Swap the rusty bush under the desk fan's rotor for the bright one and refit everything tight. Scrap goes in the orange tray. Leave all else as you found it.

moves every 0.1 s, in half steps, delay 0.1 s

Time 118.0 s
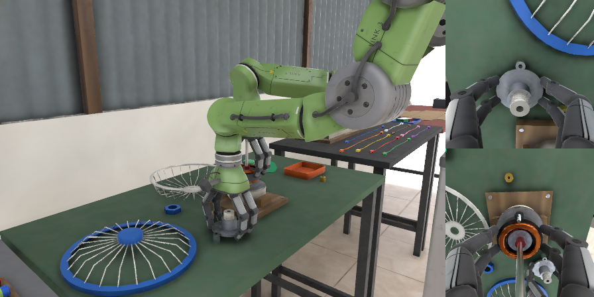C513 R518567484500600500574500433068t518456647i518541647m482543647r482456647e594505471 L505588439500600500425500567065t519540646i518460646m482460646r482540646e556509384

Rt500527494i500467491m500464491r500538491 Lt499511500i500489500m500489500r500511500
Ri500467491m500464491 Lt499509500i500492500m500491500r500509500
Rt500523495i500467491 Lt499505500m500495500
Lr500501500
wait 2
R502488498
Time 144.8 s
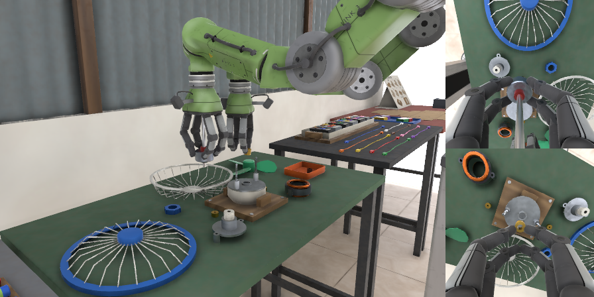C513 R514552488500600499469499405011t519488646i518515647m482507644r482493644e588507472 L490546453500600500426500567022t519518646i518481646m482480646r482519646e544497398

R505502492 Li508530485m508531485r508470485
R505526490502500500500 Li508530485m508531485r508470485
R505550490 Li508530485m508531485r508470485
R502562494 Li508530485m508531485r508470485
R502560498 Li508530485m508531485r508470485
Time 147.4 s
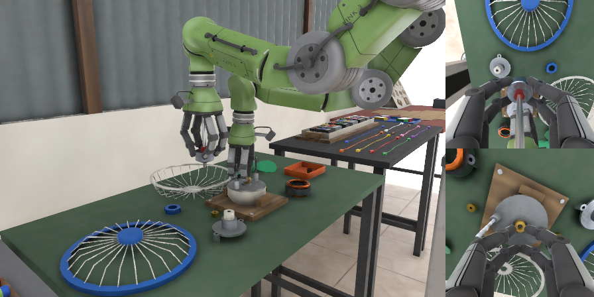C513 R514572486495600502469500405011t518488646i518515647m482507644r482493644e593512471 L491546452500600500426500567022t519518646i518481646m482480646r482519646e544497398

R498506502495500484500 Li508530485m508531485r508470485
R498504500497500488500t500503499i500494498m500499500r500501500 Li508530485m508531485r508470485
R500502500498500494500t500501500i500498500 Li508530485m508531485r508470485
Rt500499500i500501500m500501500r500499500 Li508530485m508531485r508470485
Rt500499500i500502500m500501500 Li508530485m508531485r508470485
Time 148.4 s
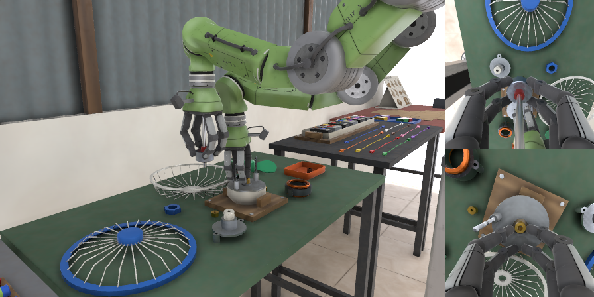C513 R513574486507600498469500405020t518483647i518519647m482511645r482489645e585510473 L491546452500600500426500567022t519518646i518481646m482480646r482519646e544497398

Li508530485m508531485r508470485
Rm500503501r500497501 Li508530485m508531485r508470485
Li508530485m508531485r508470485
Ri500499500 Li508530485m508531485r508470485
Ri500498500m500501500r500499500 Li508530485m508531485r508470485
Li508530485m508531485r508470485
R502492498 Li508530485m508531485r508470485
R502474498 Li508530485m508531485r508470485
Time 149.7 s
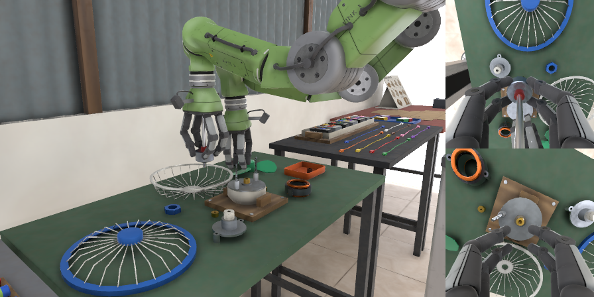C513 R513561486506600498469500405029t518477647i518522647m482522647r482478647e585508473 L491546452500600500426500567022t519518646i518481646m482480646r482519646e544497398

R531458510498478500500t500484500i500517500m500517500r500483500 Li508530485m508531485r508470485
R547472517500468500500t500483500i500518500m500518500r500482500 Li508530485m508531485r508470485
R555486520500464500500t500484500i500516500m500516500r500484500 Li508530485m508531485r508470485
R555496520498462500500 L509496509i508530485m508531485r508470485
R555502518498462500500 L536498538i508530485m508531485r508470485
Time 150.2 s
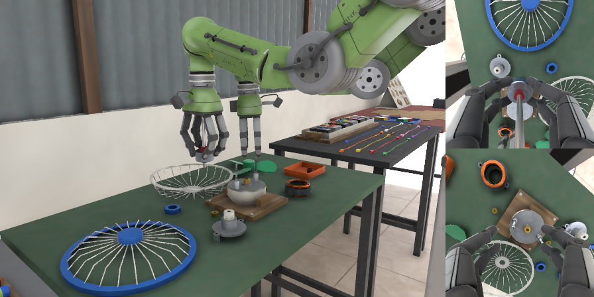C513 R523553490505600499494499400077t518453647i518546647m482546647r482454647e592506472 L491546452500600500426500567022t519518646i518481646m482480646r482519646e544497398

R555504518500462502500 L560500568i508530485m508531485r508470485
R555510520500462502500 L573500581i508530485m508531485r508470485
R555516520500464502500 L575498581i508530485m508531485r508470485
R555524520500464502500 L575498581i508530485m508531485r508470485
R555532518500462502500 L571502579i508530485m508531485r508470485
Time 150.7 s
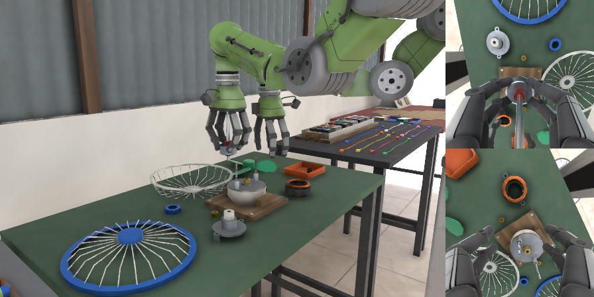C513 R539557496503600500532498405083t518450647i518549647m482549647r482451647e608508469 L509547473500600499426500567022t519518646i518481646m482480646r482519646e542498405

R553536517500462502500 L560512564i508530485m508531485r508470485
R553536517500464502500 L543524547i508530485m508531485r508470485
R553536517502464502500 L523540523i508530485m508531485r508470485
R553536517502464504500 L508548507502498500500i508530485m508531485r508470485
R551536515500466502500 L502540498i508530485m508531485r508470485
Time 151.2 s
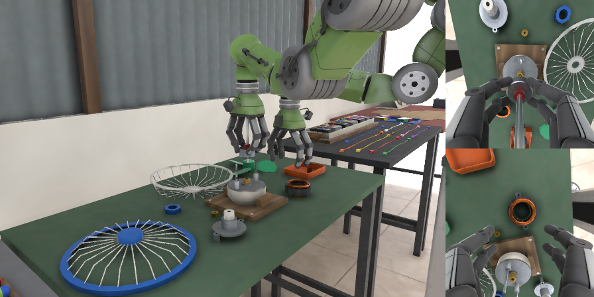C513 R553567501501600500563500422083t518450647i518549647m482549647r482451647e620509464 L518556484500600499426500567022t519518646i518481646m482480646r482519646e542502411

R543532513500470502500 L500524496i508530485m508531485r508470485
R528528508502480502500 L498512498i508530485m508531485r508470485
R512520503 L500506498i508530485m508531485r508470485
R504514500 Li508530485m508531485r508470485
R500506500 Li508530485m508531485r508470485
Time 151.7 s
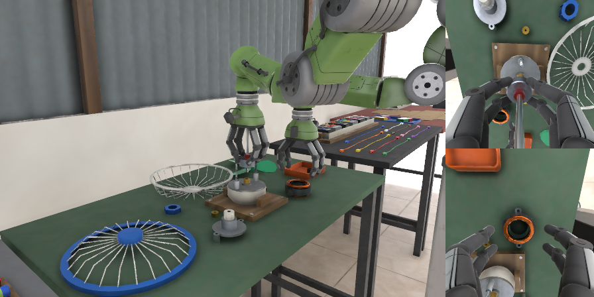C513 R560574503500600500574501433083t518450647i518549647m482549647r482451647e624509460 L518560484500600500425500567022t519518646i518481646m482480646r482519646e542503411

R500502498500500500500 Li508530485m508531485r508470485
Li508530485m508531485r508470485
Li508530485m508531485r508470485
Li508530485m508531485r508470485
Li508530485m508531485r508470485
Li508530485m508531485r508470485
L500498498i508530485m508531485r508470485
R500498498 Li508530485m508531485r508470485
Li508530485m508531485r508470485
Li508530485m508531485r508470485
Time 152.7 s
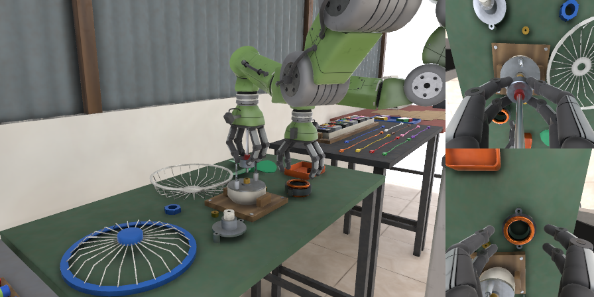C513 R559574503500600500574500433083t518450647i518549647m482549647r482451647e624510460 L518560483500600500425500567022t519518646i518481646m482480646r482519646e543504411

Li508530485m508530485r508470485
R500500498 L500498498i508530485m508530485r508470485
R498514498 L498506498i508530485m508531485r508470485
R496534498 L498520500i508530485m508531485r508470485
R498544498 L500526500i508530485m508531485r508470485
R500540498t500502500 L500520500i508530485m508530485r508470485
R500530498t500507500i500495500m500495500r500506500 L500512498i508530485m508530485r508470485
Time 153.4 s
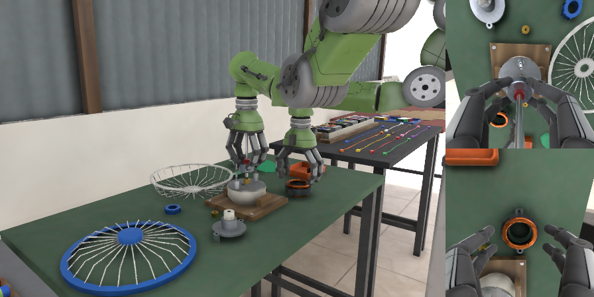C513 R559582503500600500574500433083t518450647i518549647m482549647r482451647e623511461 L518564484500600500425500567022t519518646i518481646m482480646r482519646e542505411

R502520498500500500500t500513500i500489500m500489500r500511500 Li508530485m508531485r508470485
R502512498i500489500m500489500r500512500 Li508530485m508531485r508470485
Rt500497500i500488500m500489500r500511500 L502496498i508530485m508530485r508470485
Rt500500499i500492499m500492499r500507499 Li508530485m508530485r508470485
Rt500511499i500479497m500480497r500520497 Li508530485m508530485r508470485
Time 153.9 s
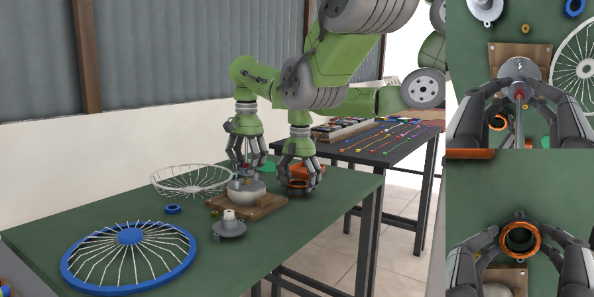C513 R559585503500600500574500433069t519457647i518543647m482543647r482458647e623512461 L518565484500600500425500567022t519518646i518481646m482480646r482519646e542505411

Rt500522496i500469492m500469492r500533492 Li508530485m508531485r508470485
Rt500522496i500467492m500468492r500535491 Li508530485m508531485r508470485
Li508530485m508530485r508470485
Li508530485m508530485r508470485
Li508530485m508530485r508470485
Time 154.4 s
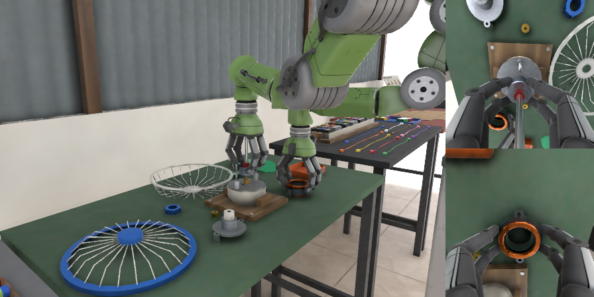C513 R559586503500600500574500433066t519459646i518540646m482540646r482459646e623512461 L518565484500600500425500567022t519518646i518481646m482480646r482519646e542505411

Li508530485m508531485r508470485
Li508530485m508531485r508470485
L500502498i508530485m508530485r508470485
L500508498t498480491i506530485m506530486r506470485
L502512498t499490497i503515495m503515495r503485495
L502508498t500501500i500500501m500501500r500500501
L500502498i500499500m500499500r500501500
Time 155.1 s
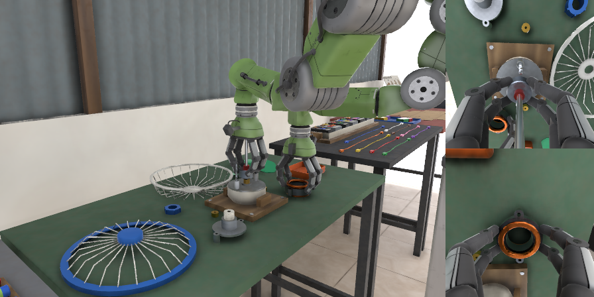C513 R559586503500600500574500433066t519459646i518540646m482540646r482459646e623512461 L518568484500600500425500567023t519519646i518480646m482480646r482520646e542506411

L500500498t500501500i500499500m500499500r500501500
Lt500501499i500499499m500499499r500501499
Lt500503499i500497499m500498499r500502499
Lt499511500i500490500m500491500r500509500
Lt499517500i500483500m500483500r500517500
R500488498 Lt499518500i500482500m500481500r500519500
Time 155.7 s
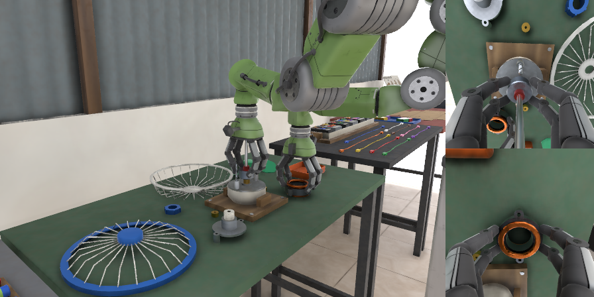C513 R559586503500600500574500433066t519459646i518540646m482540646r482459646e623512461 L518568484500600500425500567034t519525646i518475646m482475646r482525646e542506411

R498468498 Lt500517500i500482500m500482500r500518500
R484442493 L502484498t500513500i500487500m500487500r500514500
R467420484 L502462498r500508500
R455410477 L497444486i500496500
R452410475 L492434465
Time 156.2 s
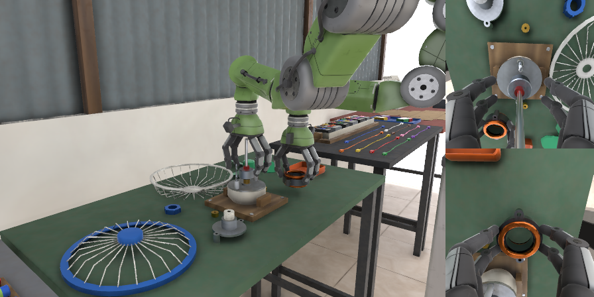C513 R554573501500600500574500433066t519459646i518540646m482540646r482459646e621510463 L518563484500600500425500567083t518550646i518451646m482451646r482549647e543504410

R450410475 L484448439
R450408475 L474476412
R452408475 L470504398
R452410475 L470522398
R450414475 L472540404
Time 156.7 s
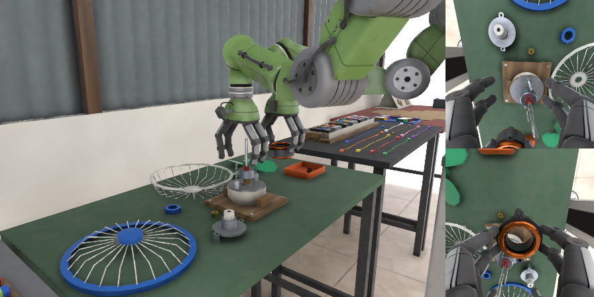C513 R542552495500600500574500433066t519459646i518540646m482540646r482459646e612505468 L512555466500600501425499567084t518550646i518450646m482450646r482549646e546503397

R446420474 L474554410
R436440470 L477562416
R424464465 L479564418
R430490465500498500500e446470503 L484552439e521506483
R448514475t499520496i501467492m501468492r501534491e464486500 L492536469e514500493
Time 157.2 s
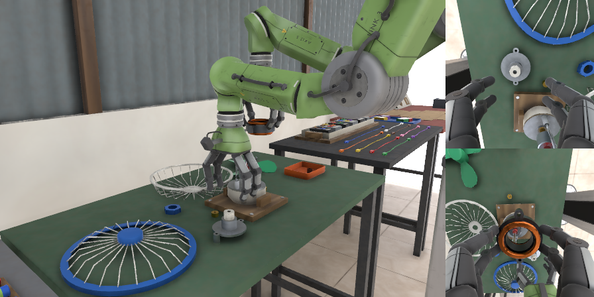C513 R525535488500600500574500433066t519459646i518540646m482540646r482459646e596497471 L505569443500600500425500567084t518550646i518450646m482450646r482549646e556505384

R473536484i501467492m501468492r501534491e484510499 L499520492
R492550495i501467492m501468492r501534491 L504512498
R504554500i501467492m501468492r501534491 L504502500
R504552502i501467492m501468492r501534491
R504542500i501467492m501468492r501534491
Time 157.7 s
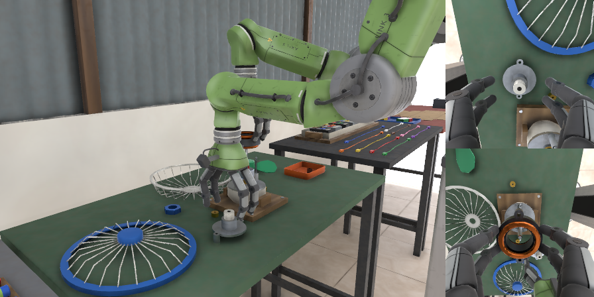C513 R518545484501600500575499434066t519459646i518540646m482540646r482459646e591498471 L504575439500600500425500567084t518550646i518450646m482450646r482549646e558506383

R502526498i501467492m501468492r501534491
R502514498i502467492m502468492r501534491
R502506500i502467492m502468492r502534491
Ri502467492m502468492r502534491
Ri502467492m502468492r502534491
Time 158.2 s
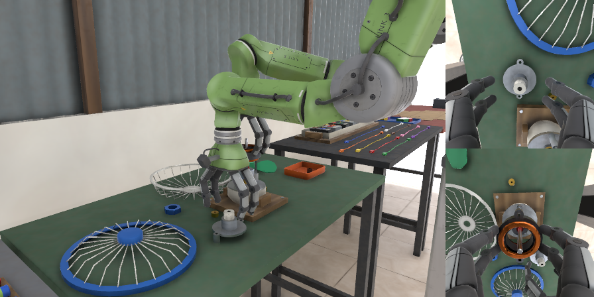C513 R518552484501600500575500434066t519459646i518540646m482540646r482459646e592502471 L504575439500600500425500567084t518550646i518450646m482450646r482549646e558506383

Ri502467492m502468492r502534491
Ri502467492m502468492r502534491
R502498498i502467492m502468492r502534491
R504504498i502467492m502468492r502534491 L502516500
R504512498i502467492m502468492r502534491 L504540502
R504516498498500500500i502467492m502468492r502534491 L506552502
R502514500i502467492m502468492r502534491 L504548502t500497500i500501500m500502500r500499500
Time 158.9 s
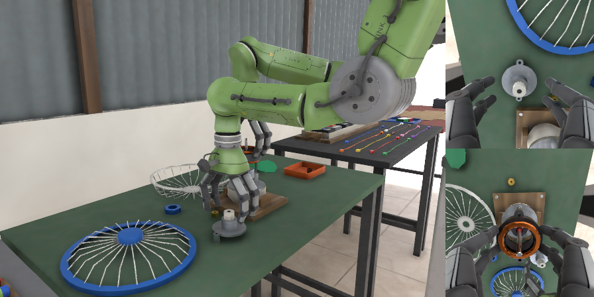C513 R518554484500600500575500433066t519459646i518540646m482540646r482459646e593503471 L505579439500600500425500567084t518550646i518450646m482450646r482549646e557507384

R502508500i502467492m502468493r502534492 L502538500t500492500i500507500m500507500r500494500
Ri502467492m502468493r502534492 L502524498t500487500i500512500m500513500r500488500
Ri502467492m502468492r502534491 L502512498i500512500m500513500r500488500
Ri502467492m502468492r502534491 Lt500493500i500511500m500510500r500489500
Ri502467492m502468492r502534491 Lt500502500i500500501m500500501r500495500
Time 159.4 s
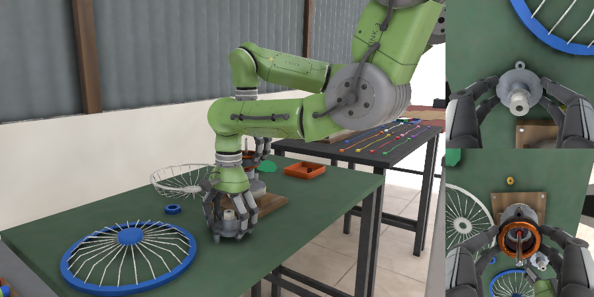C513 R518557484501600499575499433066t519459646i518540646m482540646r482459646e593503471 L505588439500600500425500567064t518539646i518459646m482460646r482540646e556509384

Ri502467492m502468492r502534491 Lt500494499i500508499m500508499r500492499
Ri502467492m502468492r502534491 Lt500484498i500522496m500522496r500479496
Ri502467492m502468492r502534491 Lt500476495i500535491m500535491r500467491
Ri502467492m502468492r502534491 Lt500476494i500535490m500535490r500466490
Ri502467492m502468492r502534491 Lr500466490
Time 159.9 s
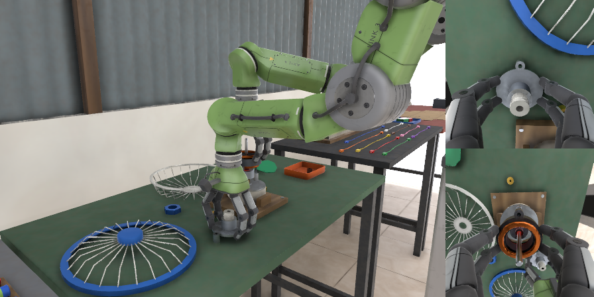C513 R518557484501600499575499433066t519459646i518540646m482540646r482459646e593503471 L505588439500600500425500567060t519538646i518462646m482463646r482537646e557509384

Ri502467492m502468492r502534491
Ri502467492m502468492r502534491
Ri502467492m502468492r502534491
R502506498i502467492m502468492r502534491
R502524498i502467492m502468492r502534491
R502534500i502467492m502468492r502534491
R502536500i502468492m502468492r502534491
R502528498i502468492m502468492r502534491
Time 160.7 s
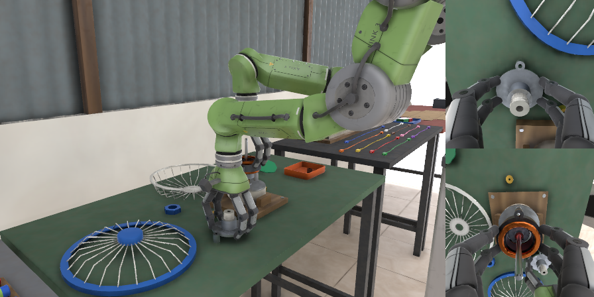C513 R518562484501600499575499433066t519459646i518540646m482540646r482459646e593505471 L505588439500600500425500567060t519538646i518462646m482463646r482537646e557509384

R502516498t499519497i502469493m502470493r502533493
R502510498t499509499i501485498m501485498r501516498
R502506500t500499500i500500501m500500501r500500501
R502500500i500501500m500501500r500499500
Rt500499500i500501500m500501500r500499500
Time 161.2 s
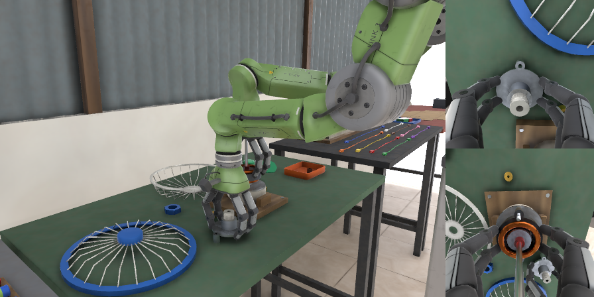C513 R518567484500600499575499433068t519458646i518542647m482541647r482458647e594506471 L505588439500600500425500567060t519538646i518462646m482463646r482537646e557509384

Rt500498500i500501500m500501500r500498500
Rt500497500i500502500m500502500r500497500
Rt500492500i500508500m500508500r500492500
Rt500495500r500494500
Rt499497500i500505500m500505500
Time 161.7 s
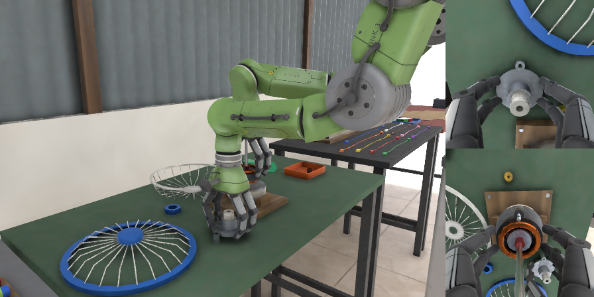C513 R518567484501600499575499433080t519451647i518547647m482547647r482452647e594506471 L505588439500600500425500567060t519538646i518462646m482463646r482537646e556509385

Rr500499500
R502486498 L502488500
R502464498t500502500 L502470500
R506446506t500508500i500495500m500495500r500506500 L507446514
R513438517t500512500i500489500m500489500r500511500 L514426535
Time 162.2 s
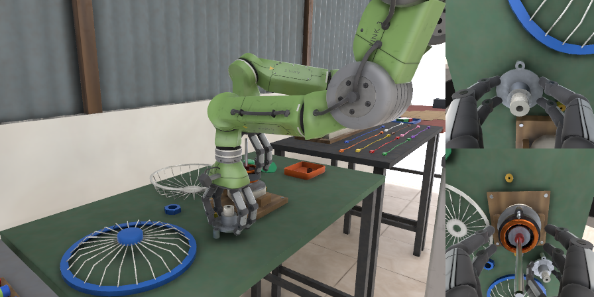C513 R518561484500600499575499433081t518453647i518550647m482549647r482451647e594505471 L505582440500600500425500567060t519538646i518462646m482463646r482537646e557508384

R520450525i500489500m500489500r500512500 L517416547
R524472530t500506500i500489500m500489500r500512500 L517414551
R524490534t500507500i500488500m500488500r500512500e506498502 L517414553500500498500e474476526
R524498534502500500500t500511500i500488500m500488500r500512500e514498503 L517414553e485484519
R524500534t500512500i500488500m500488500r500512500 L517416551
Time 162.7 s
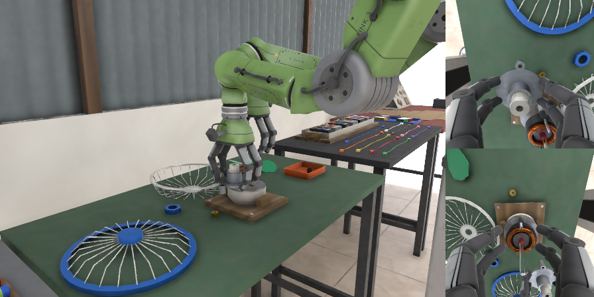C513 R523553492500600499575499433052t518466647i518534647m482533647r482467647e596503472 L509562453500600500425499567060t519538646i518462646m482463646r482537646e552504388

R526504534t500510500i500494500m500494500r500506500 L517416551
R524512534i500494500m500494500r500505500 L519416553
R526530534t500503499i500494498m500494498r500506498 L518420555
R526544534t500510497i500483495m500483495r500517495 L520438565500502500500
R524550534t500501500i500499500m500499500r500501500 L525462578
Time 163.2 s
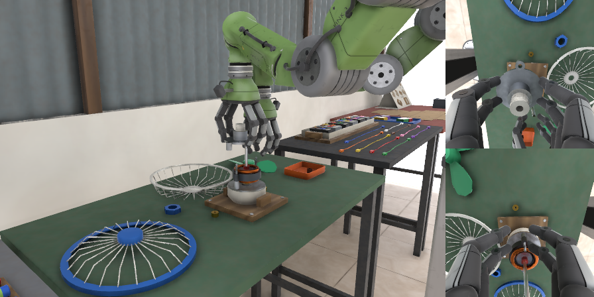C513 R530558501500600500575500433027t518478646i518522646m482521646r482479646e600504472 L513540468500600500425500567060t519537646i518462646m482463646r482537646e546498399

R524552534t500498501 L525484578
R524554534 L520498565
R524552530r500496501 L513506541
R522548527 L507514514
R517540519 L502514498i501534490m501534490r501466490
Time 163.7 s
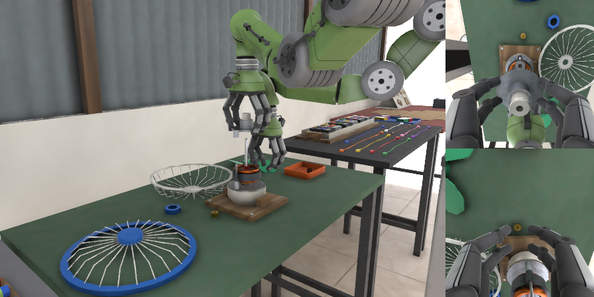C513 R536573511500600499575499433027t518478646i518522647m482521647r482479646e603507473 L518538484500600500426500567060t519537646i518462646m482463646r482537646e542496413

R509528509 L500508496i501534490m501534490r501466490
R504518502 Li501534490m501534490r501466490
R502510500 L500500498i501534490m501534490r501466490
R500504498 Li501534490m501534490r501466490
R500500498 Li501534490m501534490r501466490
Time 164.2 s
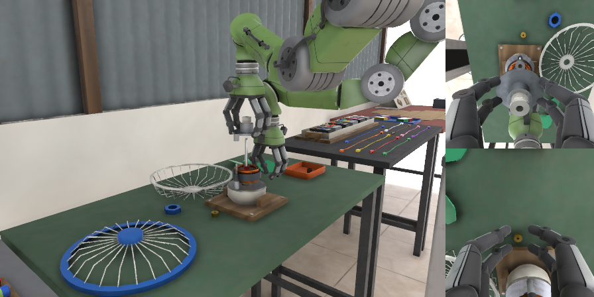C513 R537579513500600500575500433028t518478646i518522647m482521647r482478647e603509473 L518540484500600500426500567060t519537646i518462646m482463646r482537646e542497413

Li502534490m501534490r502466490
Li502534490m502534490r502466490
Li502534490m502534490r502466490
L500506498i502534490m502534490r502466490
L500516498500502500500i502534490m502534490r502466490
L500520496i502534490m502534490r502466490
L500518496i502534490m502534490r502466490
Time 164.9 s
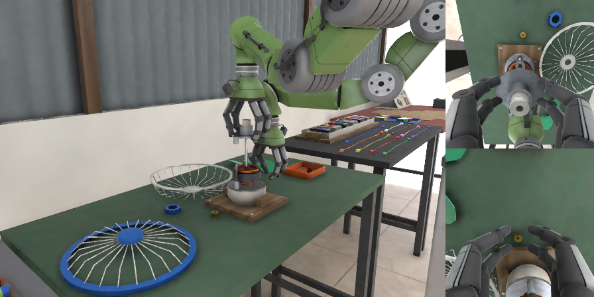C513 R537579513500600500575500433028t518478646i518522647m482521647r482478647e603509473 L518543484500600500427500568060t519537646i518462646m482463646r482537646e542498413

L500512498i502534490m502534490r502466490
Li502534490m502534490r502466490
L502498498i502534490m502534490r502466490
Li502534490m502534490r502466490
Li502534490m502534490r502466490
L502508498i502534490m502534490r502466490
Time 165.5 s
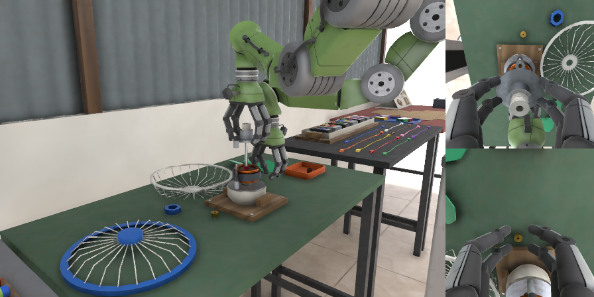C513 R537579513500600500575500433028t518478646i518522647m482521647r482478647e603509473 L518545484500600500427500568060t519537646i518462646m482463646r482537646e542499412

L502520498i502534490m502534490r502466490
L500528498i502534490m502534490r502466490
L502530500i502534490m502534490r502466490
L502530500i502534490m502534490r502466490
L502528498i502534490m502534490r502466490
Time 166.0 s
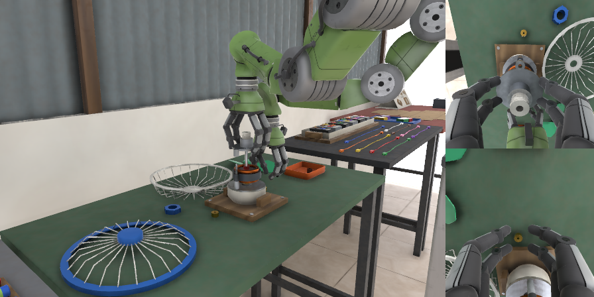C513 R537579513500600500575500433028t518478646i518522647m482521647r482478647e603509473 L518552484500600500427500568060t519537646i518462646m482463646r482537646e542502412

L500524498i502534490m502534490r502466490
L500518498i502534490m502534490r502466490
L502512498i502534490m502534490r502466490
Li502534490m502534490r502466490
Li502534490m502534490r502466490
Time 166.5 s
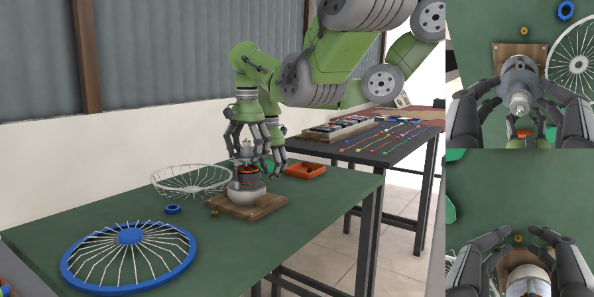C513 R537579513500600500575500433028t518478646i518522647m482521647r482478647e603509473 L518557484500600500427500568060t519537646i518462646m482463646r482537646e542504411

Li502534490m502534490r502466490
Li502534490m502534490r502466490
L500508498i502534490m502534490r502466490
L500524498i502534490m502534490r502466490
L500528498i502534490m502534490r502466490
L502518498t499478495i502532491m502532491r502468491
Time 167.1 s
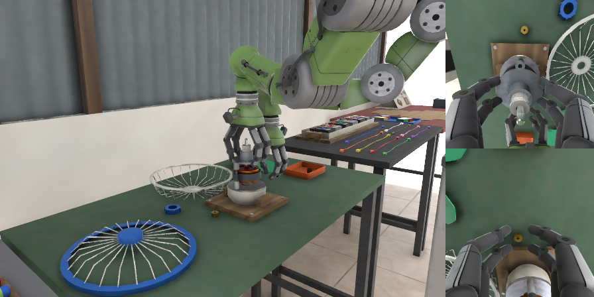C513 R537579513500600500575500433028t518478646i518522647m482521647r482478647e603509473 L518560484500600500427500568060t519537646i518462646m482463646r482537646e542505411

L502510498t499489498i501516497m501516497r501484497
L502506500t500501500i500500501m500500501r500500501
Li500499500m500499500r500501500
L500500498t500501500i500499500m500499500r500501500
Lt500501500i500499500m500499500r500501500
Lt500503500i500497500m500498500r500503500
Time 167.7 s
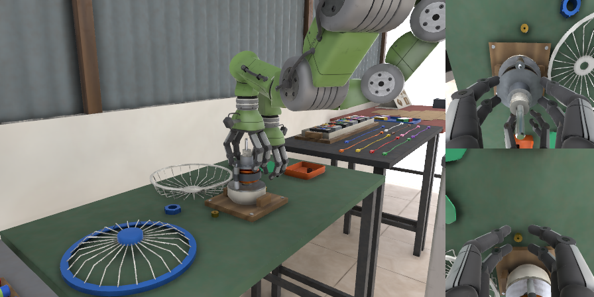C513 R537579513500600500575500433028t518478646i518522647m482521647r482478647e603509473 L518563484500600500427500568065t519540646i518459647m482460647r482540647e542505411

Lt500509500i500491500m500491500r500510500
Lt500510500i500491500m500490500r500510500
Lt500507500
Lt500499501i500500499m500500499r500500499
L500486496t500491501i500507500m500508500r500493500
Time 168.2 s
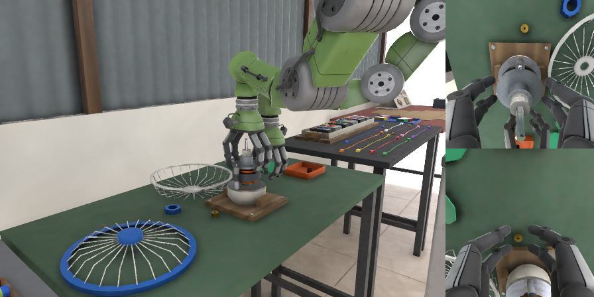C513 R537579513500600500575500433028t518478646i518522647m482521647r482478647e603509473 L518563484500600500427500568084t519550646i518451647m482451647r482550647e542506411

L500466496t500486500i500512500m500512500r500488500
L493456490i500512500m500513500r500488500
L481462481t500491499i500512500m500512500r500488500
L476476472t500490500i500512500m500512500r500488500
L474490472t500488500i500512500m500512500r500488500
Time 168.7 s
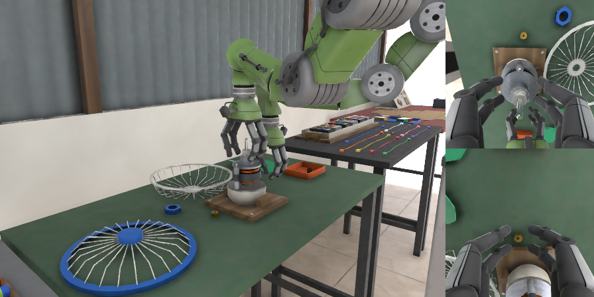C513 R537579513500600500575500433028t518478646i518522647m482521647r482478647e603509473 L515555481500600501427500568053t519534646i518466647m482467647r482534647e542504410

L472498472t500495500i500504500m500503500r500496500
L472500470t500493498i500511497m500511497r500489497
L472502470500498500500t500498500i500503500m500502500r500497500
L472504470t500497499i500505499m500505499r500495499
L472516470t500489497i500515495m500515495r500485495
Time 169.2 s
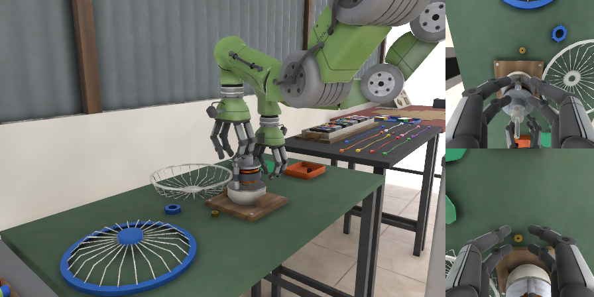C513 R537579513500600500575500433028t518478646i518522647m482521647r482478647e603509473 L507555474500600501426500567030t519523646i518478646m482478646r482523646e542503406

L472534472t500499500i500502500m500502500r500498500
L472548472t500492498i500512497m500511497r500488497
L472550472t500505502i500492503m500492503r500508503
L474550470
L474552470
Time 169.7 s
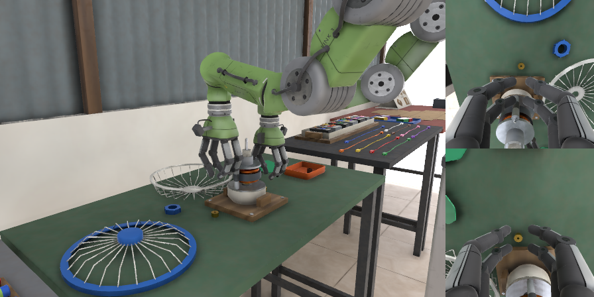C513 R537579513500600500575500433028t518478646i518522647m482521647r482478647e603509473 L499565466501600500426500567018t519518645i518484645m482484645r482516645e542506402

L474550472
L476546474
L483538481
L493528490
L498516496
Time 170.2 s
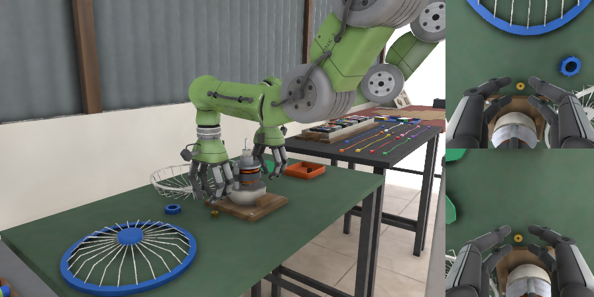C513 R537579513500600500575500433028t518478646i518522647m482521647r482478647e603509473 L493578460501600500426500567028t519522646i518478646m482478646r482522646e542509401

L502510498
L502504500
hold
hold
R500502500 L502502498
R498518500 L500518500500498500500
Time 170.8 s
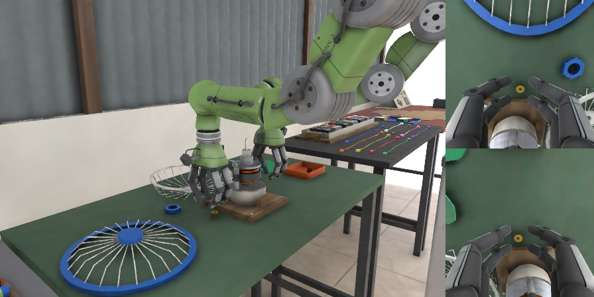C513 R537579513500600500575500433028t518478646i518522647m482521647r482478647e603509473 L493580460500600500426500567028t519522646i518478646m482478646r482522646e542509401

R496534502500502500500 L500534502
R496538502 L500538502
R498530500 L500530500
R502520498 L500520498500500502500
R504510498t500503500i500497500m500497500r500503500 L502510498t500498500i500502500m500502500r500498500
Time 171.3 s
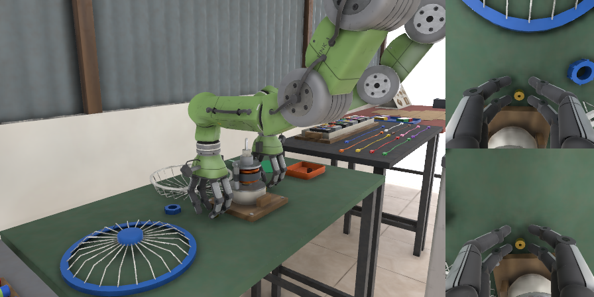C513 R536588513500600500574499433028t518478646i518522647m482521647r482478647e601510474 L493588460500600500425500567028t519522646i518478646m482478646r482522646e541511402

R502504498t500505500i500495500m500495500r500505500 L502504498t500496500i500504500m500504500r500496500
R500504498m500495500r500505500 L502504498
Rt500505500i500495500m500495500r500505500 Lt500496500i500504500m500504500r500496500
Rt500505500i500495500m500495500r500505500 Lt500496500i500504500m500504500r500496500
R502500500t500505500i500495500m500495500r500505500 Lt500496500i500504500r500496500
